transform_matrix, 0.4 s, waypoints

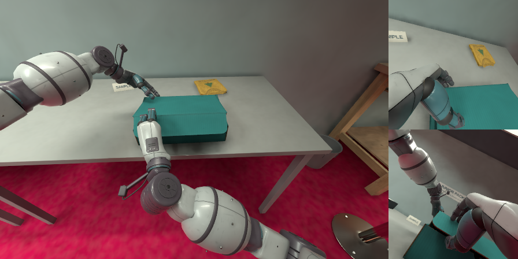R 672 112 124, 89 11 -45, 45 6 89, 47, tips 22 23 153, 30 88 154, 5 94 154. L 926 132 114, -36 -70 -62, -87 3 48, 90, tips 21 -3 153, 30 -113 154, 5 -115 155. Base. Head -5 42. Camera 248 -7 490, 74 -7 -67, -9 -100 0
right matrix: -0.124 0.448 0.885 0.672 0.992 0.060 0.109 0.112 -0.004 0.892 -0.452 0.124; gripper: 0.047; thumb: 0.022 0.023 0.153; index: 0.030 0.088 0.154; middle: 0.005 0.094 0.154
left matrix: 0.322 -0.874 -0.363 0.926 -0.717 0.025 -0.696 0.132 0.618 0.485 -0.619 0.114; gripper: 0.090; thumb: 0.021 -0.003 0.153; index: 0.030 -0.113 0.154; middle: 0.005 -0.115 0.155
base: 0.000 0.000 0.000
head: -0.089 0.734

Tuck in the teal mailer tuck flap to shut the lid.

right matrix: -0.127 0.458 0.880 0.673 0.992 0.059 0.113 0.112 -0.001 0.887 -0.461 0.124; gripper: 0.048; thumb: 0.021 0.023 0.153; index: 0.030 0.091 0.154; middle: 0.005 0.093 0.154
left matrix: 0.330 -0.868 -0.372 0.923 -0.718 0.025 -0.696 0.131 0.613 0.497 -0.614 0.114; gripper: 0.074; middle: 0.005 -0.100 0.154
head: -0.090 0.732
